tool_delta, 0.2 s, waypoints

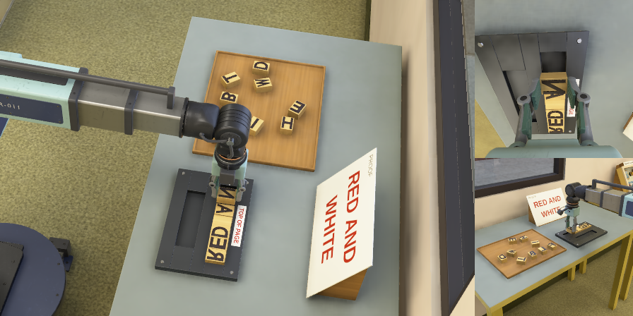R 58 1387 1001, -1 100 0, 99 1 -14, 41. Camera 1439, 5 78 62, 100 -6 0

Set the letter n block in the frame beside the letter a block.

R499500520500500500485
